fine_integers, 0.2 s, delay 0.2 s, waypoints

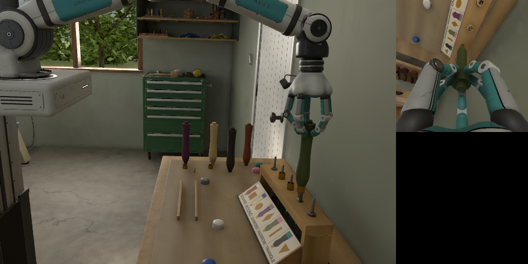R 792 -35 1188, 4 -10 -99, 89 -46 8, 24, tips 0 -21 144, 19 -6 144, 11 15 143, -12 16 144, -21 -6 144. Base. Camera 494 -889 1418, 1 96 -27, 100 -1 3
79160,-3458,118764,25929,15777,-268,2409,0,-2101,14400,1869,-570,14382,1110,1542,14349,-1176,1633,14386,-2058,-635,14381,0,0,0

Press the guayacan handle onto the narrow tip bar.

79189,-3510,118137,25928,15775,-267,938,0,121,12941,-1228,418,11992,-748,-1055,11994,807,-1068,11942,1109,398,12021,-13,-8,-9
